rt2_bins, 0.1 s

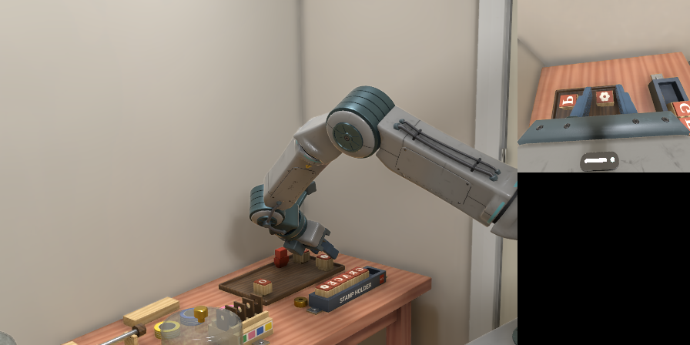R 673 -68 46, 7 -76 -64, -100 -9 0, 41. Camera -575 1154 686, 74 -62 -25, -65 -76 -3

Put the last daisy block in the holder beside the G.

0 128 127 126 128 128 128 161
